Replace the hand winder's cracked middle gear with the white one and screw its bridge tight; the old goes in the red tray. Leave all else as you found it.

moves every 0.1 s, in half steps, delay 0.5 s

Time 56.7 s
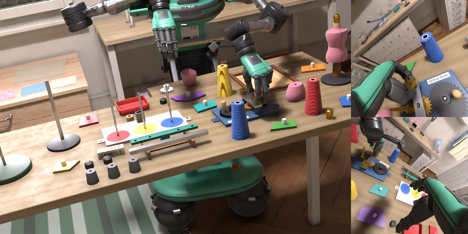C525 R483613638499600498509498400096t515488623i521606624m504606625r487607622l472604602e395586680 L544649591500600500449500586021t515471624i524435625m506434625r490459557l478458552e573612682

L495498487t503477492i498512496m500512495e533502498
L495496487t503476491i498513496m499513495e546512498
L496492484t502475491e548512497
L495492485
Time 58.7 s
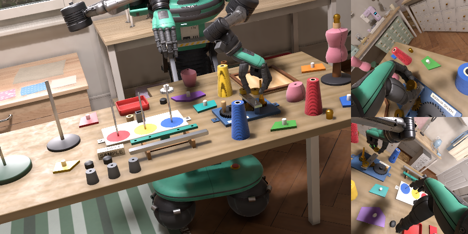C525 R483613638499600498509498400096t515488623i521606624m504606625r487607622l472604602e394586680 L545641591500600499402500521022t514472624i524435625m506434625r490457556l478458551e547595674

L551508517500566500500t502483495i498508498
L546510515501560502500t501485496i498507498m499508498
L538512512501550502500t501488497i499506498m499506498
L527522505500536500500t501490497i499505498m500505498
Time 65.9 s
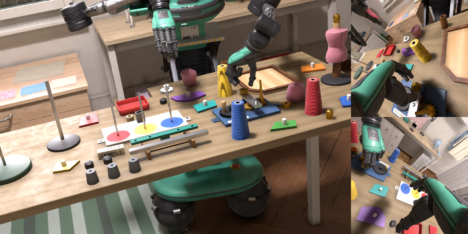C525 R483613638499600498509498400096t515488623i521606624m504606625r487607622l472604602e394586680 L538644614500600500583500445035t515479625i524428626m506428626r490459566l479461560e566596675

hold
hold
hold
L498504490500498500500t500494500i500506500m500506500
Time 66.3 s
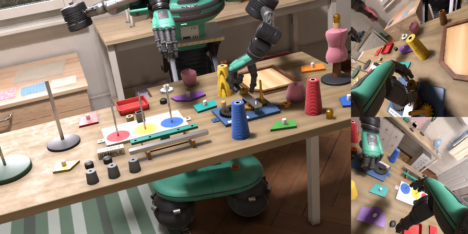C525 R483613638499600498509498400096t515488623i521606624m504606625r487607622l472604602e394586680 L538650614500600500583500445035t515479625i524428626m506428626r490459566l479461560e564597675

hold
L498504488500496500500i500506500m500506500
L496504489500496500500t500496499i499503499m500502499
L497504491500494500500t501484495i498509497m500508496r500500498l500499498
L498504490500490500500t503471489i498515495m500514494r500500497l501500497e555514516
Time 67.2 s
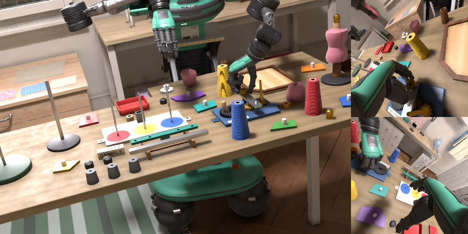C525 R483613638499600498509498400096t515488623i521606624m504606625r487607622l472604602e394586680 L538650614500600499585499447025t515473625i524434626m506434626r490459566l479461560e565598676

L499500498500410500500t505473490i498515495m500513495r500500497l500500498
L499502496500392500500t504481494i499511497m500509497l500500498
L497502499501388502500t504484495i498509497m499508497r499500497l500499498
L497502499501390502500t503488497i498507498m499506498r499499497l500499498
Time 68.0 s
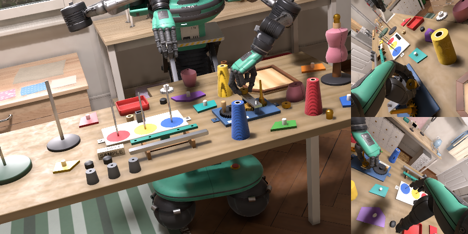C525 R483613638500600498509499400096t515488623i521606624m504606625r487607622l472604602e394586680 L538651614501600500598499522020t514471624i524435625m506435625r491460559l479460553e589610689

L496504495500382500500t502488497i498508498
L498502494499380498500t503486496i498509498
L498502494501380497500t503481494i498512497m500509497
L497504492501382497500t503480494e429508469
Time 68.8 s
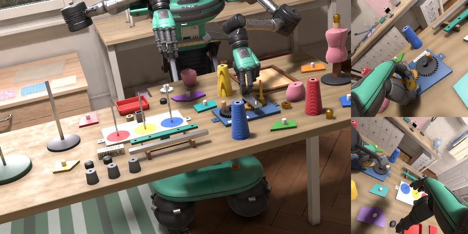C525 R483613638499600498509498400096t515488623i521606624m504606625r487607622l472604602e395586680 L538650614499600500471500596022t515471624i524434626m506435625r490457556l478458551e587620694

L496506495504456499500t503490498i499505499m500504499e532414465
L498504494504462499500t504489497i499506498m500505498e523434477
L498504494502478499500t503486496i499508498
hold
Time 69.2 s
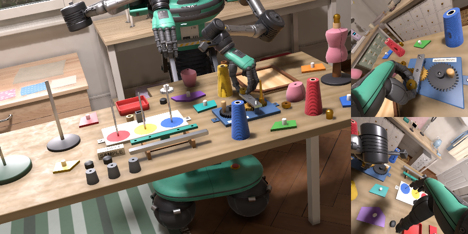C525 R483613638499600498509498400096t515488623i521606624m504606625r487607622l472604602e395586680 L538650614499600499415500553021t515472624i524435626m506436625r490457556l478458550e570620687

Lt503484496m500506498
Lt503485496
L497504492502502499500t502491498i499505499m500503499
L498504494502508499500t500499500i500501500m500501500
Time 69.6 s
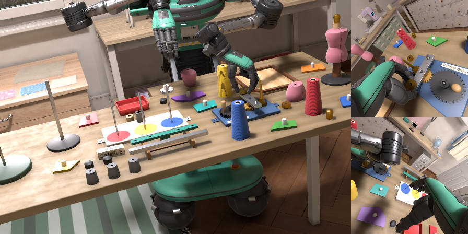C525 R483613638499600498509498400096t515488623i521606624m504606625r487607622l472604602e394586680 L538650614500600499403500523022t515472624i524435625m506435625r490457556l478458550e569604678

L498504494500528500500t500501500i500499500m500499500e561496516
L498504494500568500500t500501500i500498500m500498500
L497504497500600500500t500501500i500498500m500497500
L497504499500614500500t500502500i500497500m500497500e632482558
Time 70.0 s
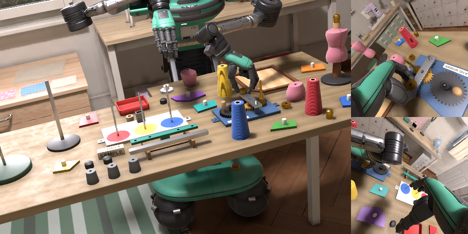C525 R483613638499600498509498400096t515488623i521606624m504606625r487607622l472604602e394586680 L538650614500600499402500522021t515472624i524435626m506436625r490457556l478458550e569604678

L497504499500616500500t500504500i500497500m500497500
L497502497501616502500
L499502496501614502500t500502500i500498500r500501504l500501503e598476571
L501502496500606500500
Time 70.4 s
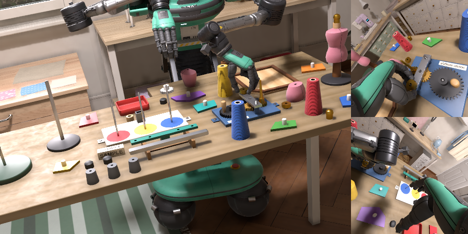C525 R483613638500600498509498400096t515488623i521606624m504606625r487607622l472604602e394586680 L538650614500600500411501546025t515474624i525433626m506434625r490457556l478458550e575603680

L499502496501598502500i499499500r500501503e560470548
L498502494501592502500m500499500r500503504l501501505
L499500492499588503500r500502504
L502502493499586503500
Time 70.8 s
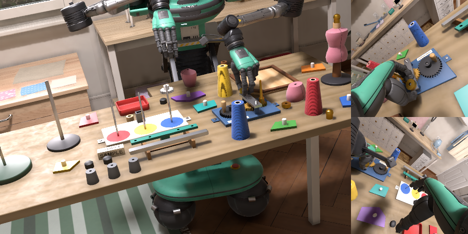C525 R483613638500600498509498400096t515488623i521606624m504606625r487607622l472604602e394586680 L538650614501600501476500597032t515477624i525430626m506430625r490457556l478458550e595600689

L502502493501588502500r500500502l500500502
L497504492501590502500r500500502
L497504492501596502500
L497504492500606500500r500500502l500501501
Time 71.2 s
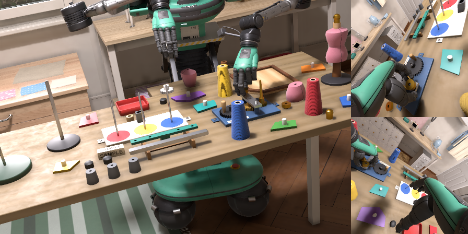C525 R483613638499600498509498400096t515488623i521606624m504606625r487607622l472604602e394586680 L538650614501600501549499587033t515478624i524429626m506429625r490459560l478460554e603595694

L497504492498610501500r500499501e426488450
L497504491498604501500e411476449
L497504486500588500500e406470460
L498504488499550498500l501500500e453482481
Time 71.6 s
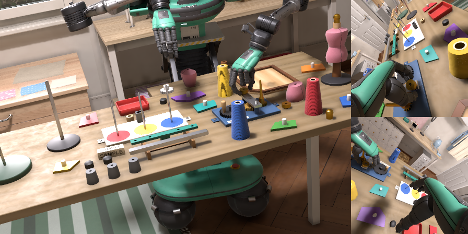C525 R483613638499600498509498400096t515488623i521606624m504606625r487607622l472604602e394586680 L539650614501600500592499540034t515478624i524429626m506429625r490460564l478460558e598597691

Le511498500
hold
hold
hold
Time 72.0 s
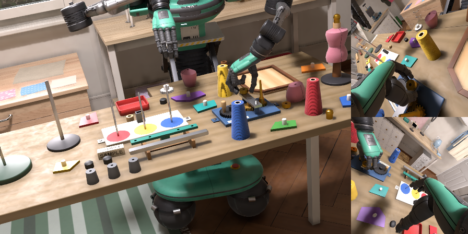C525 R483613638499600498509498400096t515488623i521606624m504606625r487607622l472604602e395586680 L538650614499600499593500464034t515478624i524429626m506429625r490460566l478461559e577595678

L496506489t500499500i500503500m500501500
L496506489502498499500t500495500i500507500m500505500
hold
L498504490500496500500t500495500m500505500
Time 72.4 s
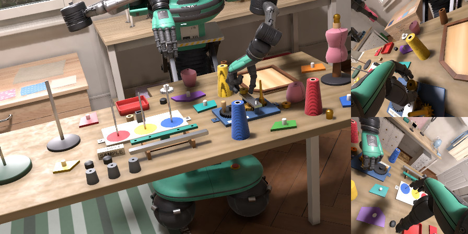C525 R483613638499600498509498400096t515488623i521606624m504606625r487607622l472604602e394586680 L538650614500600499584500445034t515478624i524429626m506429625r490460566l479461559e566593675

L498504490500492500500t500496499i500504499m500502499
L498504490500484500500t501488497i499507498m500504498r500500497l500500498
L500504494502452499500t502485495i499509497m500506497
L501502496502416499500t502483495i498510497r500500497l501500497e651516564
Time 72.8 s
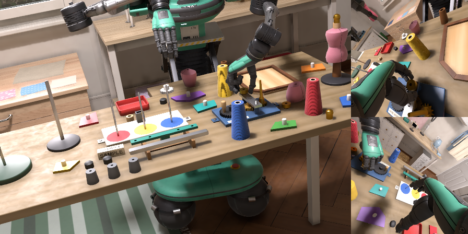C525 R483613638499600498509498400096t515488623i521606624m504606625r487607622l472604602e394586680 L538650613500600499584500446030t515476624i524432626m506430625r490459566l479461559e566593674

L500502500500396500500t503482495i498511497m499506498r500500497
L498500501501388502500t504479493i498513496m499508497l501499497
L497500499501394502500t506477492i498514495m499509497r500500497e609488577
L496502499501406502500t507476492i498516495m500511496r500500497l500500498
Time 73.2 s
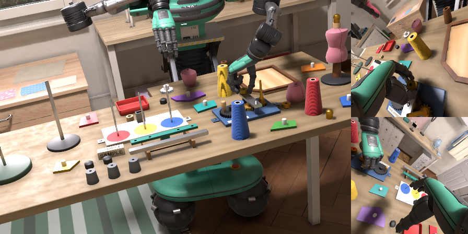C525 R483613638499600498509498400096t515488623i521606624m504606625r487607622l472604602e394586680 L538650613500600499587499451023t515473624i524435626m506435625r490459565l479461559e570594675

L496502499498412501500t507478493i497515495m500510497l500500498
L496502499500414500500t507480494i497514496m500508497r500499497l500500498
L496502499500416500500t506484495i498511497m500506498l500499498
L496502499500414500500t506490498i499508498m500503499
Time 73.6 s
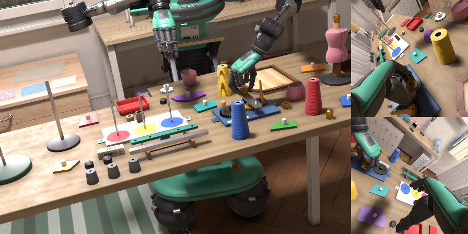C525 R483613638499600498509498400096t515488623i521606624m504606625r487607622l472604602e394586680 L539650613501600500598499520020t512471624i524435626m506436624r490460561l479461556e594596687

L496502499500408500500t506493498i499507498m500502499r499499499l500499499
L495504498502400499500t506495499m500502500l500499499
L494504496501392497500t505496500i499507499m500502500l500499500
L494504496501386497500t504493499i498509498m500503500r500499501l500500501
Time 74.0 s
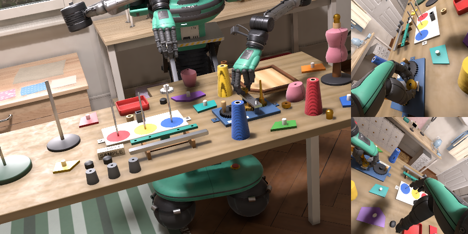C525 R483613638499600498509499400096t515488623i521606624m504606625r487607622l472604602e394586680 L539650613500600500564499577020t513471624i524435626m506436625r490460558l479460553e603592694

L494504496501384497500t504488497i498511497m500505498r500499500
L494504496501384497500t504490497i498509497m500504498l501500500e434514465
L495504493501382497500t503493498i499507498m500502499l500499499
L495504493501390497500t503495499i499506498m500501500e431506474
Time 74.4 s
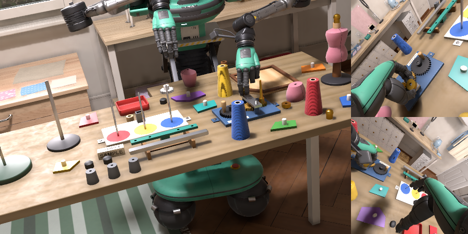C525 R483613638499600498509498400096t515488623i521606624m504606625r487607622l472604602e394586680 L539650614499600501502499600022t514471624i524434626m506435625r490458557l478459551e600594691

L494504496501432497500t503492498i499507498r500500501l500500501e468496488
L494504496501474497500t504487497i499509497m500504499l501501501
L496504495t504486496i498511497m500505498r500500499l501500500
hold
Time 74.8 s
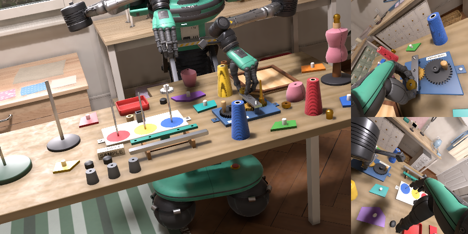C525 R483613638499600498509498400096t515488623i521606624m504606625r487607622l472604602e395586680 L538650614499600500427499568021t515472624i524435626m506436625r490457557l478459552e584598681

L495504493502502499500t503490498i499508498m500504499r500500499
L495504493502506499500t501497499i500503499m500501500r500500501
L495504493500518500500t500501500i501500500m500499500l500501501
L496504495500556500500t500501500i500499500m500498500
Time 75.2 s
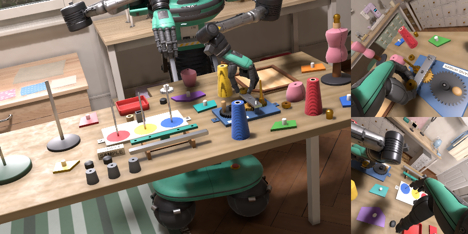C525 R483613638499600498509498400096t515488623i521606624m504606625r487607622l472604602e394586680 L538650614500600499402500522022t515472624i524435626m506435625r490457557l478459552e570598677

L496504495500594500500t500502500i500498500m500498500
L497504497500612500500t500503500i500498500m500498500e631478554
L497502499500616500500t500504500i500496500m500497500
L499502498500616500500
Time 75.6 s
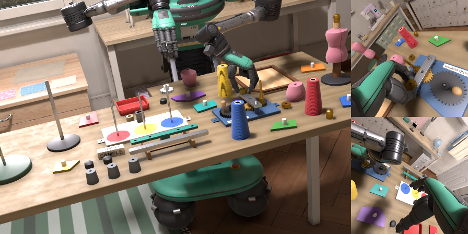C525 R483613638499600498509498400096t515488623i521606624m504606625r487607622l472604602e394586680 L538650614500600500403500523022t515472624i524434626m506436625r490458557l478458551e570598677

L499502496500614500500r500500501l500500501e603480573
L499504496501606502500r500500502
L499504496501598502500l501502503e564474553
L501502496501590502500i499500499r500500502l501502503
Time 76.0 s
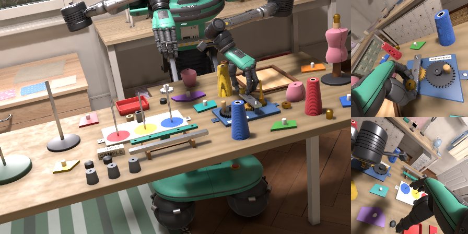C525 R483613638499600498509498400096t515488623i521606624m504606625r487607622l472604602e394586680 L538650614500600500433500574027t515474624i524432626m506433625r490458558l478459552e585596682

L502500493499584503500m501499500r500503504l500500502
L502502493499582503500r500502505l500500502
L502504493501582502500r500502503
L499504492501584502500r500500502l500500502
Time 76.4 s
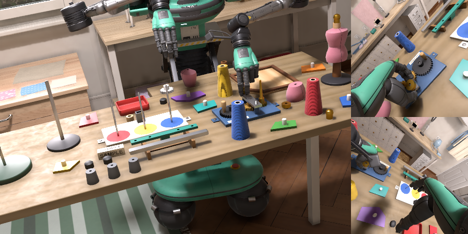C525 R483613638499600498509498400096t515488623i521606624m504606625r487607622l472604602e394586680 L538650614501600501510499600032t515477624i524429626m506430625r490458558l478459553e600593691

L497504492500586500500r500500502
L500502494500598500500l501500502e463510473
L500504494500608500500
L497504491498608501500
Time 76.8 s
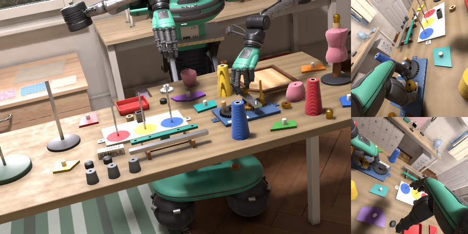C525 R483613638499600498509498400096t515488623i521606624m504606625r487607622l472604602e394586680 L538650614501600500568500574033t515477624i523429625m506429625r490460563l478460556e603591693

L496508489500602500500l500500501
L497504486500576500500
L498504488499538498500
hold
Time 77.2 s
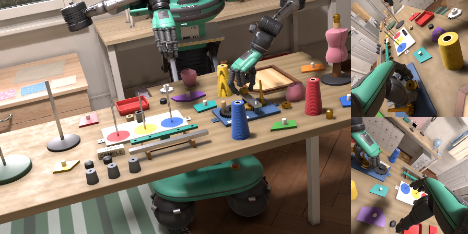C525 R483613638499600498509498400096t515488623i521606624m504606625r487607622l472604602e394586680 L539650614501600500600499507033t515477624i523429625m507429625r490460566l479461559e588595683

hold
hold
hold
L496504489t500498500i500502500m500503500
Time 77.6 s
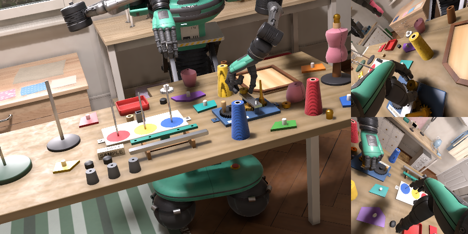C525 R483613638499600498509498400096t515488623i521606624m504606625r487607622l472604602e395586680 L538650613499600500586501449033t515477624i523429625m507429625r490460566l479461559e568593675

L498504488502498499500t500496500i500504500m500505500
L498504488502496499500m500505500
L498504490500496500500t500496500i500504500m500504500
L498504490500494500500t500501500i500501500m500501500
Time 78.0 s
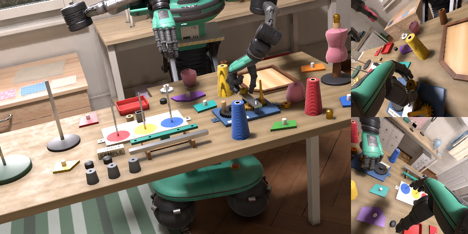C525 R483613638499600498509498400096t515488623i521606624m504606625r487607622l472604602e395586680 L538650613500600499583500445033t515477624i523429625m507429625r490460566l479461560e566593674

L498504490500486500500t500493498i500503499m499504498r500500499l500500499
L500504494502452499500t501481494i499508498m499509496r500500497l500500497e617506540
L499504498502414499500t503470489i498513496m499514494l501500497
L501502502501394502500i498513496m500511495r500500497
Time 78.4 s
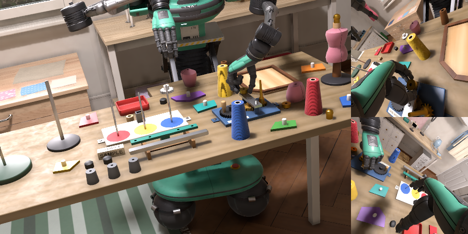C525 R483613638499600498509498400096t515488623i521606624m504606625r487607622l472604602e394586680 L538650613500600500584500446027t515474624i523432625m507433625r490460566l479461560e566593674

L498502501501388502500i498514496m500512495r500500497l501499498
L496502501501396502500t506473490l501499498e608482575
L494502502501408502500r500500497l500500498
L494502502501414502500t507476492i498512497m499511496r500500497l500500498
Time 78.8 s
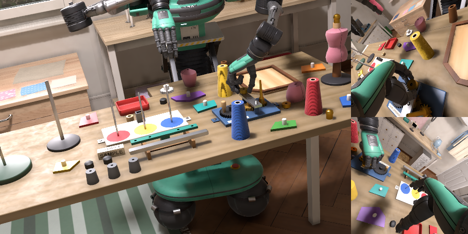C525 R483613638500600498509498400096t515488623i521606624m504606625r487607622l472604602e394586680 L538650613501600499592499461021t515472623i524434625m506437624r490460565l478461559e575593677

L494502500500418500500t507480494i499509497m499509497l500500498
L494502500500420500500t507483495i499508497m500508497r500499497l500499498
L492504501500418500500t506486496i499507498m500506498l500499498e523500523
L492504501500410500500t506489497i499506498m500505498
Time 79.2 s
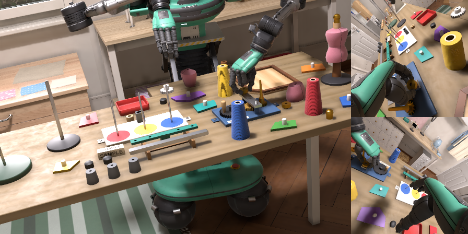C525 R483613638499600498509499400096t515488623i521606624m504606625r487607622l472604602e394586680 L539650613501600500593499537019t512470623i523435625m506437624r490460561l479460555e598593689

L491504499500402500500i499507498m500506498r499499499l500499499
L490504497502394499500t506486496i499509498m500508497
L492504496502388499500t506481494i499512497m500510496r500498499e459510470
L492504495501384497500t506477492i498513496m500511495
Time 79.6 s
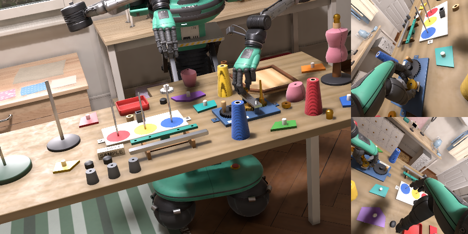C525 R483613638499600498509498400096t515488623i521606624m504606625r487607622l472604602e394586680 L539650613500600500554500584020t513470624i524434625m505437625r490460558l479460553e603589693

L491504493501382497500t506478493
L491504493501382497500t506479493i498511496m500509496e428514467
L493504492501386497500i499511497e430506472
L493504492501422497500t506481494i499510497m500508497r499499500e461500487
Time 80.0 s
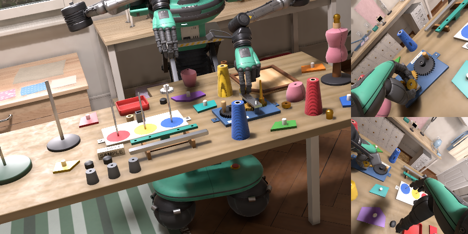C525 R483613638499600498509498400096t515488623i521606624m504606625r487607622l472604602e395586680 L539650614499600501486499599020t514470624i524434625m505437625r490459557l478458551e598592689

L493504492501468497500e502496499
Lt506482494
Lt506483495m500508497
L495504491500500500500t505485496i499508498m500506498
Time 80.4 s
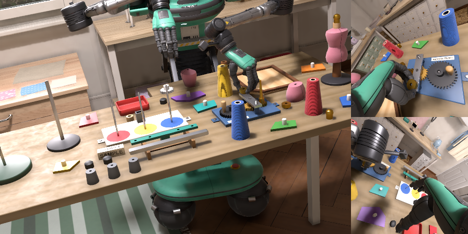C525 R483613639499600498509498400096t515488623i521606624m504606625r487607622l472604602e395586680 L538650614499600500416499554019t514471624i523435625m505438624r490457556l478458551e579595679

L495504491500504500500t502494498i499504499m500503499
L495504491500514500500t500501500i500499500m500499500
L495504491500548500500i500499500
L495504491500588500500t500502500i500499500m500498500
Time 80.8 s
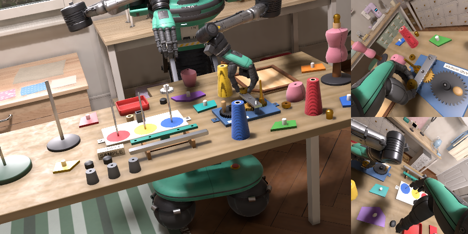C525 R483613638499600498509498400096t515488623i521606624m504606625r487607622l472604602e395587680 L538649614500600500402500522020t515471624i524434625m505438624r490457556l478458551e570595676

L496504495500610500500t500502500i500498500m500498500e626476552
L497504497500616500500t500503500i500497500m500497500
L497502497500616500500m500498499
L497504499500616500500i500500499e605482572
